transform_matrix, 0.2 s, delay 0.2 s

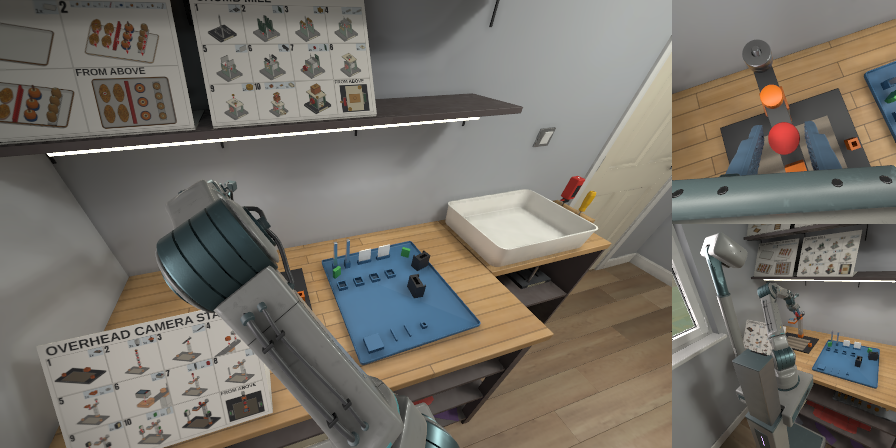R 679 216 282, 48 -13 -87, -27 -96 -1, 43. Base. Camera 7 124 775, 77 -24 -59, -30 -96 0
matrix: 0.836 -0.267 0.480 0.679 -0.234 -0.964 -0.127 0.216 0.496 -0.006 -0.868 0.282; gripper: 0.043
base: 0.000 0.000 0.000

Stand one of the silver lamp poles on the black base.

matrix: 0.866 -0.241 0.439 0.678 -0.219 -0.970 -0.102 0.179 0.450 -0.008 -0.893 0.331; gripper: 0.040
